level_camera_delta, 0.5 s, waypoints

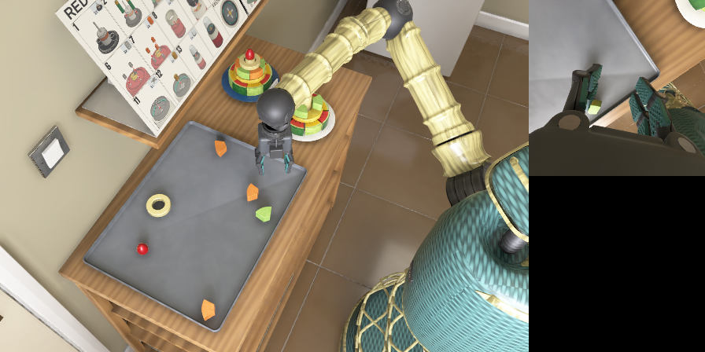R 36 1079 741, 1 100 2, 100 -1 8, 58. Camera 2036, 1 84 54, 100 -1 0

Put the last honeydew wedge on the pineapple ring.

R466536414499470500500
